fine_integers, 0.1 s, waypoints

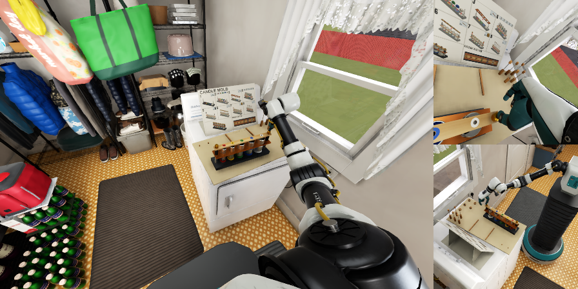R 530 -562 1093, 1 0 -100, 77 -64 1, 14, tips 15 27 123, 15 69 125, 6 44 74, -10 40 66, -22 39 60. Base. Head -26 43. Camera 76 -3 1557, 65 -33 -68, -44 -90 2
52958,-56238,109251,28435,13261,222,1442,1496,2718,12281,1542,6921,12536,643,4397,7421,-999,4019,6581,-2172,3880,5967,0,0,0,-4508,7519

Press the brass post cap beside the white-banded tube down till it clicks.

53088,-56507,108790,28347,13385,-42,1812,1493,2242,12564,1536,6895,12530,639,4407,7441,-1029,4072,6460,-2196,3965,5868,-57,-99,8,-4498,7487
